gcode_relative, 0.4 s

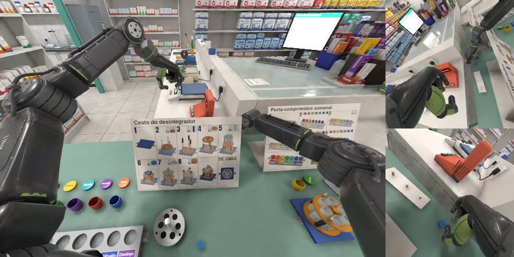R 661 -74 35, -1 2 -100, 87 50 0, 20, tips 17 22 107, 17 72 108, 6 43 74, -10 40 66, -22 39 59. L 604 202 321, 0 -1 -100, -64 77 0, 16, tips 17 -25 107, 17 -69 108, 7 -44 74, -10 -41 66, -21 -39 60. Base. Camera 108 16 551, 74 14 -66, 19 -98 0

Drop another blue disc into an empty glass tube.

T1 G91 G1 X-4.5 Y-4.5 Z-6.6 A-0.7 B-0.4 C-0.6 S20.2
T2 G91 G1 X0.3 Y-0.1 Z-0.2 A0.0 B0.0 C0.0 S16.4
